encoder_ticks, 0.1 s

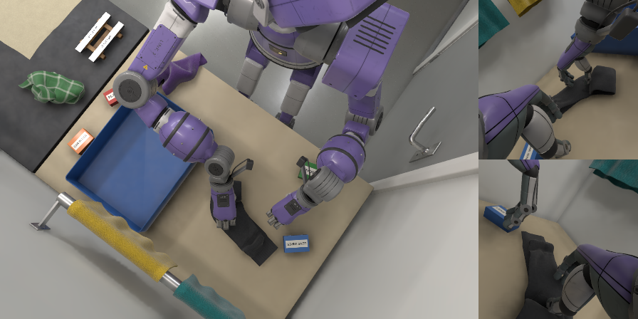R joints 82 21 -98 97 19 -54 71, 487 69 33, 12 7 -99, 86 48 14, 34, tips 15 22 124, 21 71 125, 4 72 125, -12 72 121. L joints 18 20 3 127 32 -88 -11, 409 203 84, 0 0 -100, -91 43 0, 40, tips 15 -19 124, 21 -75 125, 4 -75 125, -12 -75 122. Torso joints 483. Base. Camera 498 108 1302, -13 -7 -99, -44 90 0
2985,2287,931,3152,2260,1433,2858,34,15,22,124,21,71,125,4,72,125,-12,72,121,2257,2275,2077,3488,2415,1050,1922,40,15,-19,124,21,-75,125,4,-75,125,-12,-75,122,483,0,0,2048

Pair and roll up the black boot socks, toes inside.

2987,2288,933,3157,2261,1427,2859,36,15,19,124,21,74,125,4,75,125,-12,75,121,2257,2275,2077,3488,2415,1050,1922,40,15,-19,124,21,-75,125,4,-75,125,-12,-75,122,483,0,0,2048
